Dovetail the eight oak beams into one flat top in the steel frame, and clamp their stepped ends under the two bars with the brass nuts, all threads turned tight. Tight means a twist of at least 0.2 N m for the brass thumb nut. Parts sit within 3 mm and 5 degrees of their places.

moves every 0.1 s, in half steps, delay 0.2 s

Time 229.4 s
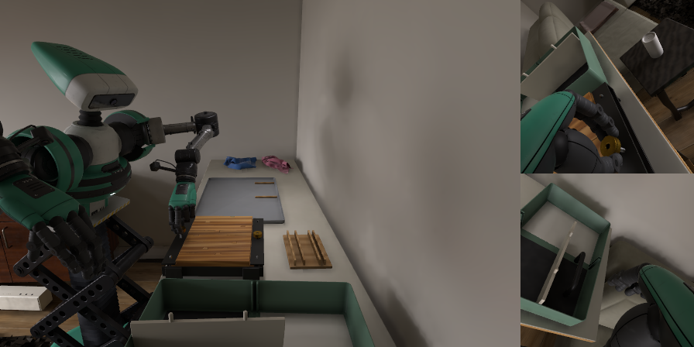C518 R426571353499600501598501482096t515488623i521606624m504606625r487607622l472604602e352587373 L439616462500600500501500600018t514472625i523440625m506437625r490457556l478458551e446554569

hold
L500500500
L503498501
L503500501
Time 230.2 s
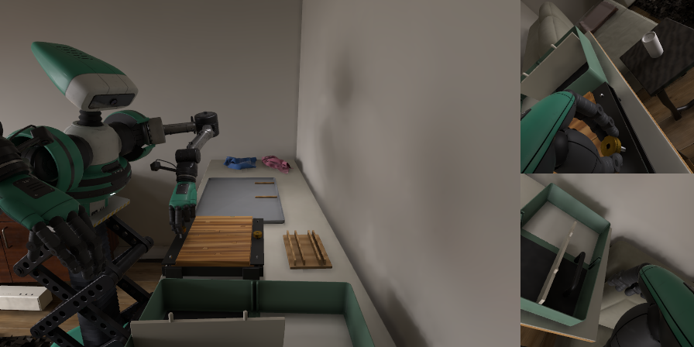C518 R426571353499600501598501482096t515488623i521606624m504606625r487607622l472604602e352587373 L440616462500600501501499600019t514472625i523440625m506436625r490457556l478458551e446554569

L498504501
L501506502
L501506502
L499504503
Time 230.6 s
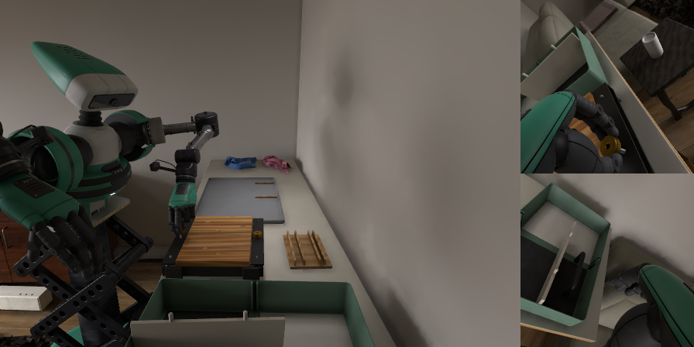C518 R426571353499600501598501482096t515488623i521606624m504606625r487607622l472604602e352587373 L439616461500600500501500600018t514472625i523440625m506437625r490457556l478458551e446554569

L496500501
L498502501
hold
L501504502
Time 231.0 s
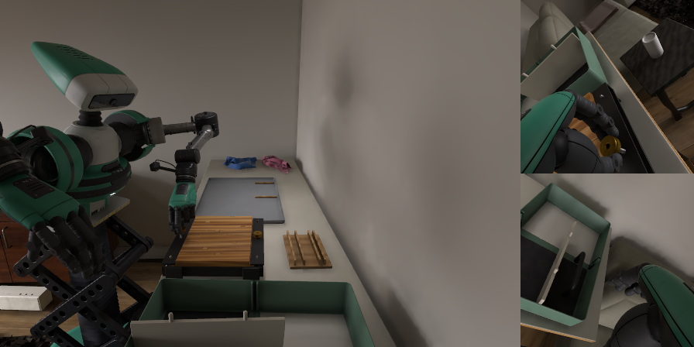C518 R427571353499600501598501482096t515488623i521606624m504606625r487607622l472604602e352587373 L439616461500600500501500600018t514472625i523440625m506437625r490457556l478458551e446554569

L501506502
hold
L497504503
L497502503
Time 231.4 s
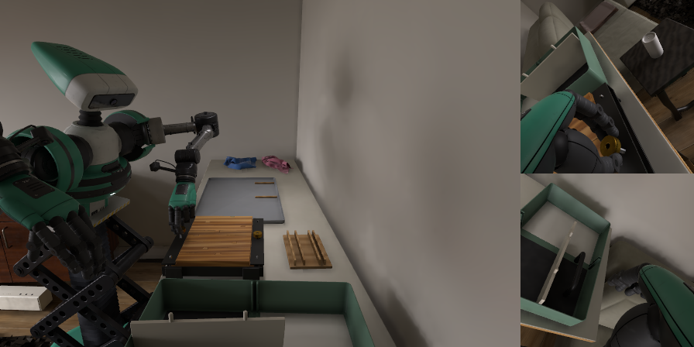C518 R426571353499600501598501482096t515488623i521606624m504606625r487607622l472604602e352587373 L439616461500600500501500600018t514472625i523440625m506436625r490457556l478458551e446554569

hold
L501504502
hold
L501506502
